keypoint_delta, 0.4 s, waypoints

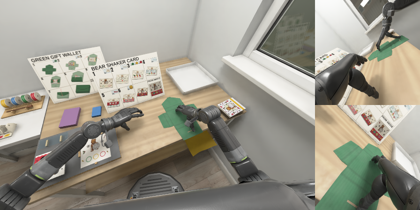R 171 624 378, 0 100 0, -48 0 87, 96, tips 15 -36 107, 21 130 107, 4 131 108, -13 131 104, -31 125 83. L -128 566 336, 40 86 32, -67 51 -54, 96, tips 15 12 123, 21 -106 124, 4 -106 125, -13 -107 122, -28 -104 102. Base. Head -7 50. Camera 1429, 0 78 63, 100 0 0

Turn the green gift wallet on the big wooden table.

R488516501498499498506500503t500500500m500500500r500499501l500500500 L500500499 B500500500
